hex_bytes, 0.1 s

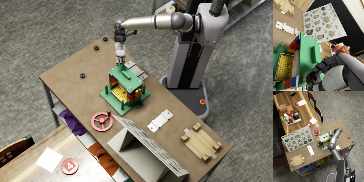R 6 1419 1119, 0 100 1, 4 1 -100, 22, tips 11 19 106, 18 53 106, 6 54 106, -11 73 102. Base. Camera 1646, 5 84 54, 100 -6 0

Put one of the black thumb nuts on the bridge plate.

81681780B8228307E3E85800800800800800800800800800800800800800800800
